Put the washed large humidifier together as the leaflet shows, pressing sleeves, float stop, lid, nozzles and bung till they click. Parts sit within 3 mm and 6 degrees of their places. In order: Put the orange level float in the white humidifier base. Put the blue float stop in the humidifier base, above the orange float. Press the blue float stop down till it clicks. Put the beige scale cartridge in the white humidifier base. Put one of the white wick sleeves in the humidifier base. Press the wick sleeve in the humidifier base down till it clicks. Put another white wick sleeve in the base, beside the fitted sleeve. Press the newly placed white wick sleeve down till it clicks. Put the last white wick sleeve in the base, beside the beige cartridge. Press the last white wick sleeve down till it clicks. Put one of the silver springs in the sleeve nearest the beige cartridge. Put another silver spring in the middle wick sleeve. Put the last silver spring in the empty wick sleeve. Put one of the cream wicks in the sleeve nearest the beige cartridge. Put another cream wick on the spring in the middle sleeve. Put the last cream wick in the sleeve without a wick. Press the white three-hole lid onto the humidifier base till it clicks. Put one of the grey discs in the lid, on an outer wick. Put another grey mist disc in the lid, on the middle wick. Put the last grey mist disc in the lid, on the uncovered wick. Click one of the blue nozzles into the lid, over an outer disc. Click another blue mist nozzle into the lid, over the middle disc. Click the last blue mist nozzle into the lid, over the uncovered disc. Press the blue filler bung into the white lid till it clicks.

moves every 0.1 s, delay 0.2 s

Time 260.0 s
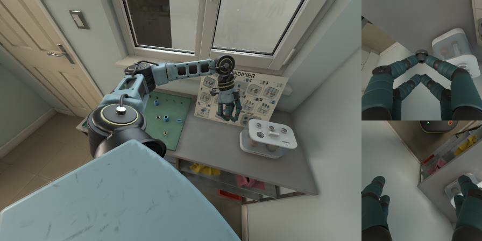C552 R604565245500600500442500581112t519434631i519566631m481566631r481434631e593511169 L558600332532585458578501562008t519512630i519487631m481493631r481505631e464562347 E554552

L568498490501474499500
L567497490501474499500
L567497490501474499500
L567497491501474498500
L567498491501474498500
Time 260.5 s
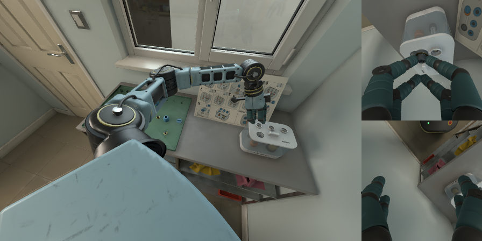C552 R604565245500600500442500581112t519434631i519566631m481566631r481434631e593511169 L586600329544585472552501585008t519512630i519487631m481493631r481505631e486563344 E554552

L565499491501475499500
L559504491501478499500
L549509492501483499500
L533514495501489499500
L518515497
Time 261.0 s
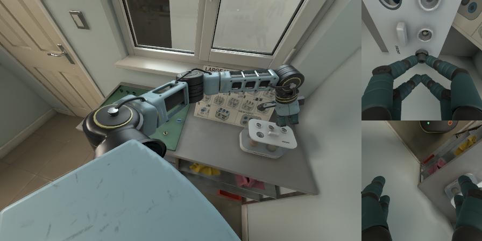C552 R604565244500600500442500581112t519434631i519566631m481566631r481434631e592511169 L613600326551585489520501598008t519512630i519487631m481493631r481505631e509561333 E554552

L507512499
hold
L499502500501499499500
hold
hold
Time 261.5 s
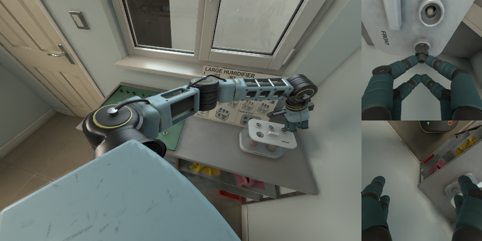C552 R604565244500600500442500581112t519434631i519566631m481566631r481434631e592511169 L622605325552585494510500599008t519512630i519487631m481493631r481505631e517561326 E554552

hold
L498502500
L497505500
L497508500
L498508500
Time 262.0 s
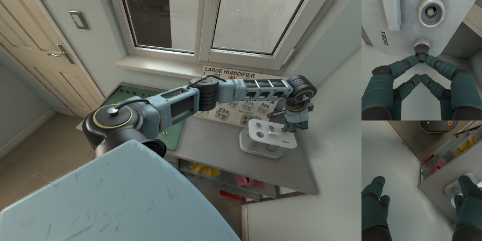C552 R604565244500600500442500581112t519434631i519566631m481566631r481434631e592511169 L623606325553585495510500600008t519512630i519487631m481493631r481505631e517561326 E554552

L498506500
hold
hold
hold
hold
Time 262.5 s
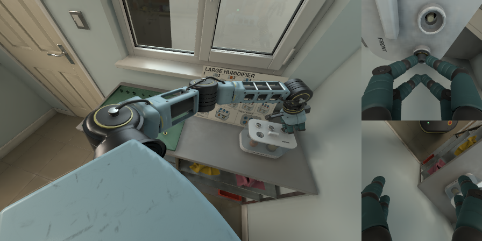C552 R604565244500600500442500581112t519434631i519566631m481566631r481434631e592511169 L622609325553585495510500600008t519512630i519487631m481493631r481505631e516563326 E554552

hold
L498499500
L497499500
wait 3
L498499500t500497499i500507497m500508496r500492496
L498498500t500499500i500502499m500503499r500497499
Lt500501500i500499500m500499500r500501500
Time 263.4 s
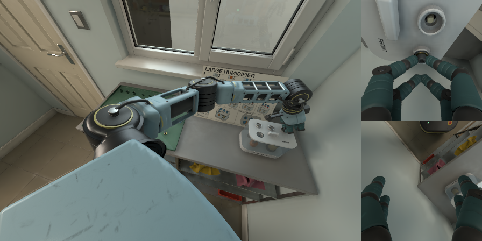C552 R604565244500600500442500581112t519434631i519566631m481566631r481434631e592511169 L622609325553585495510500600008t519512630i519487631m481493631r481505631e516563326 E554552

L498496500t500503500i500497500m500497500r500503500
L498487500t500505500i500495500m500495500r500505500
L495477500t500517500i500483500m500481499r500522499
L485473502500501500500t500515500i500485500m500480499r500523499
L473475504500502501500t500510500i500490500r500518499
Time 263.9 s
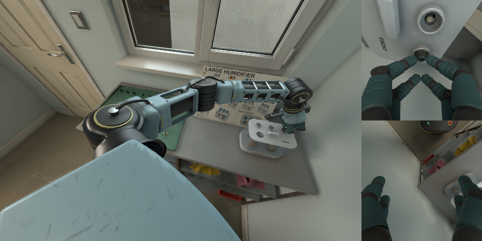C552 R604565244500600500442500581112t519434631i519566631m481566631r481434631e592511169 L622607325553585495510500600015t519516631i519484631m481490631r481508632e516562327 E554552

L456484506500504501500i500496500m500492500
L443492508500506502500r500503500
L434498510500507502500
L430499511500507503500
L428500510499507503500
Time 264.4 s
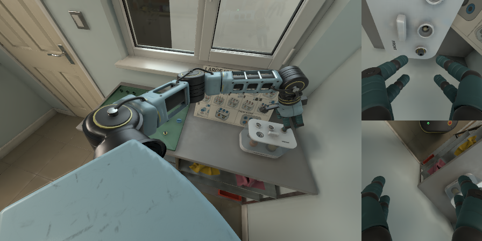C552 R604565244499600500442500581112t519434631i519566631m481566631r481434631e592511169 L610599327552585494513499599043t519530631i519471631m481471631r481530631e505561336 E554552

L428500510499507504500e438496520
L427501510500508504500
L428501510500508504500
L428501510500508504500
L428501510500507504500
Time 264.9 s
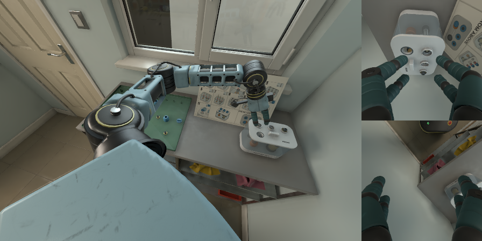C552 R604565244499600500442500581112t519434631i519566631m481566631r481434631e592511169 L581598332549587490522499597043t519530631i519470631m481470631r481530631e479560346 E554552

L428500510500507504500
L428500509500507503500
L428500509500508503500
L428500509500508503500
L428500510500508504500
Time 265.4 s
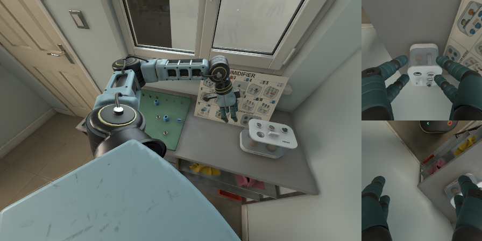C552 R604564245499600500442500581112t519434631i519566631m481566631r481434631e593511169 L552599336544589486532499595043t519530631i519470631m481470631r481530631e451555346 E554552

L428500510500507504500
L429500509500507503500
L428500509500507503500
L428500509501507503500e459476456
L428501509501507503500e464481455
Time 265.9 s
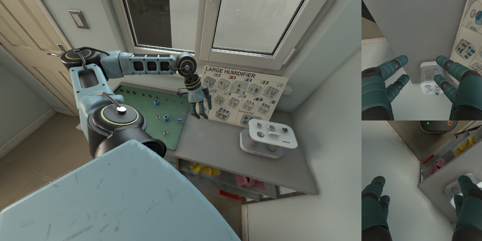C552 R605564245499600500442500581112t519434631i519566631m481566631r481434631e593511169 L523599340540590483541499591043t519530631i519470631m481470631r481530631e426544334 E554552

L429503509501507503500
L429507508500507503500
L432515507501507503500
L437526504501507503500
L451541499e492497482
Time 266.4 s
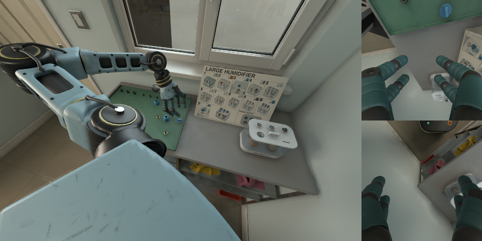C552 R605564245500600500442500581112t519434631i519566631m481566631r481434631e593511169 L494600345535592480550499587043t519530631i519470631m481470631r481530631e411535315 E554552

L466553495e497502495
L484556492e502505507
L497551490e506507515
L504540491
L506529492
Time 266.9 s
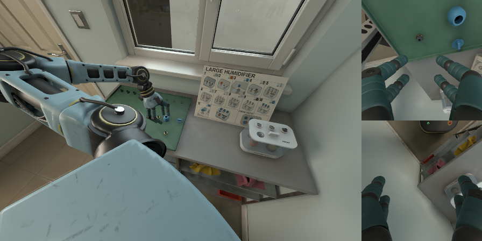C552 R605565245500600500442500581112t519434631i519566631m481566631r481434631e593511169 L475617345532592479555500583043t519530631i519470631m481470631r481530631e407534308 E554552

L504517494
hold
L500501498
hold
hold
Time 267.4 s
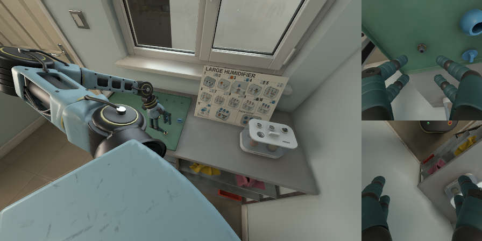C552 R605564245500600500442500581112t519434631i519566631m481566631r481434631e593511169 L476629342531593479555500583043t519530631i519470631m481470631r481530631e409536313 E554552

hold
hold
L501499498
hold
hold
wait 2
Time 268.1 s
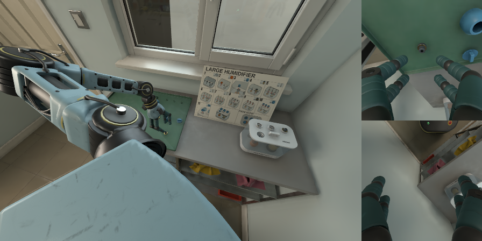C552 R605564245500600500442500581112t519434631i519566631m481566631r481434631e593511169 L477629342531593479555500583043t519530631i519470631m481470631r481530631e410536313 E554552

L505507496500501500500t500495500i500505500m500505500r500495500
L510516493
L512524491i500505500m500505500r500495500
L511526492t500495500i500505500m500505500r500495500
L507523494501500500500i500505500m500505500r500495500
L503517496t500496500i500505500m500505500r500495500
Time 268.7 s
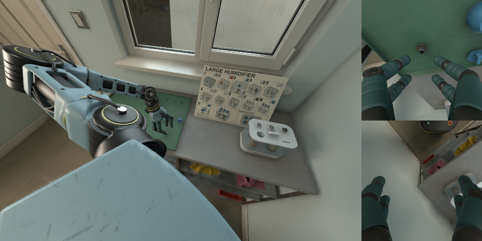C552 R605564245500600500442500581112t519434631i519566631m481566631r481434631e593511169 L480634340531593478556501583034t519525631i519475631m481475631r481525631e411537317 E554552

L500510498t500496500i500505500m500505500r500495500
L499505499t500496500i500505500m500505500r500495500
L500502499t500496500i500505500m500505500r500495500
L500501499t500496500i500505500m500505500r500495500
Lt500496500i500505500m500505500r500495500
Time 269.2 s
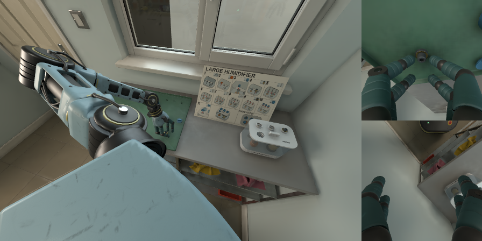C552 R605564245500600500442500581112t519434631i519566631m481566631r481434631e593511169 L481640339531593479556500583020t519518631i519482631m481482631r481518631e414539321 E554552

Lt500496500i500505500m500505500r500495500
Lt500496500i500505500m500505500r500495500
Lt500501500i500500501m500505500r500495500
Lt500501500i500499500m500505500r500495500
L500500499m500505500r500495500
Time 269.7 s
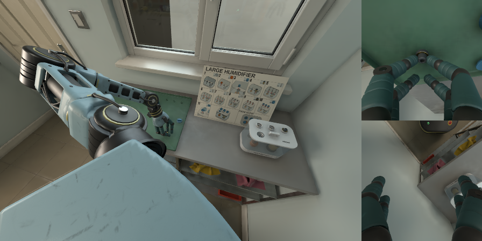C552 R605564245500600500442500581112t519434631i519566631m481566631r481434631e593511169 L481641339531593479556500583010t519514631i519487632m481489631r481511631e414539321 E554552

Lt500499500i500503499m500501500r500499500
Lt500495498i500509497m500505497r500495497
Lt500492497i500513495m500509495r500491495
Lt500494498i500510496m500508496r500493496
Lt500494498r500493497
hold
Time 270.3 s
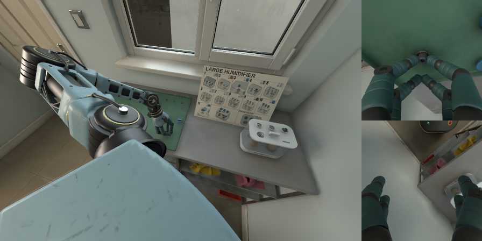C552 R605564245500600500442500581112t519434631i519566631m481566631r481434631e593511169 L481641339531593479556500583009t519514631i519489631m481494630r481506630e414539322 E554552

hold
L499490499
L499479499
L495465502e488493480
L490456505
L485447509i500511496m500508497r500492497
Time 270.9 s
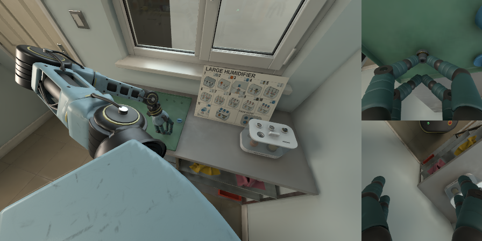C552 R605564245500600500442500581112t519434631i519566631m481566631r481434631e593511169 L481637339531593479556500583008t519514631i519489631m481494630r481506630e413538320 E554552

L483441511
L488438511m500508496
L499440509i500510496r500492496e493495483
L519451505499497500500e500500500
L539463501499493500500e506504516
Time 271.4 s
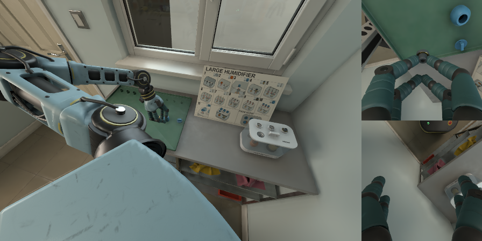C552 R605564245500600500442500581112t519434631i519566631m481566631r481434631e593511169 L476614344531593480556499583008t519514631i519489631m481494630r481506630e407533308 E554552

L555478496499490500500e513506530
L565488493500488499500e520509539
L568495491500487499500e526513544
L570497490500487499500
L570497490500487499500
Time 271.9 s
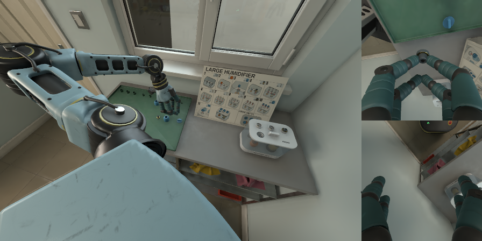C552 R605565245500600500442500581112t519434631i519566631m481566631r481434631e593511169 L494603344532593483546500589008t519514631i519489631m481494630r481506630e410534314 E554552

L571497490500487498500
L571497490500487498500
L571498490500487498500
L571498490500487499500
L571498490501487499500
